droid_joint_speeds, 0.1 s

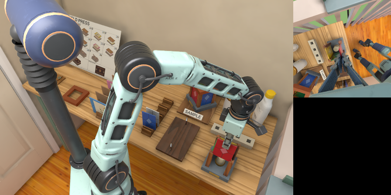R joints -30 17 -25 107 9 58 43, 470 69 1065, 0 0 -100, -66 -75 0, 3. Torso joints 393. Base. Camera 117 -354 1846, 9 67 -73, 98 -17 -3

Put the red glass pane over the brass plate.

[0.04, 0.12, 0.04, 0.15, 0.08, -0.26, -0.07, 1.00, 0.000, 0.000, 0.000, 0.00]
